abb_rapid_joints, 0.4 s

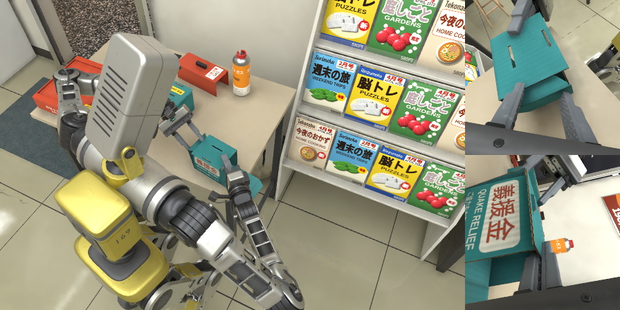R joints 8 57 -50 129 -145 -6 -86, 350 -48 96, 51 86 1, -2 0 100, 1. L joints 62 64 -75 129 -82 46 -74, 339 79 94, 4 -74 -67, -79 38 -48, 46. Torso joints 354. Base. Camera -218 -579 1146, 45 40 -80, 64 -77 -2
T_ROB_R: MoveAbsJ [7.8,57.3,-50.4,128.8,-145.1,-6.2,-86.2], vmax, fine, tool0;
T_ROB_R: g_MoveTo 1.2;
T_ROB_L: MoveAbsJ [62.0,64.0,-75.1,128.6,-81.6,46.3,-73.5], vmax, fine, tool0;
T_ROB_L: g_MoveTo 45.9;
Set_torso [354.3];
Set_base [0.0,0.0,0.0];

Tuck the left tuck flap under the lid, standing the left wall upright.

T_ROB_R: MoveAbsJ [7.7,57.2,-50.5,128.6,-145.3,-6.4,-86.4], vmax, fine, tool0;
T_ROB_R: g_MoveTo 2.4;
T_ROB_L: MoveAbsJ [63.3,61.6,-75.0,128.8,-83.5,47.0,-69.6], vmax, fine, tool0;
T_ROB_L: g_MoveTo 45.7;
Set_base [-0.1,0.0,0.0];
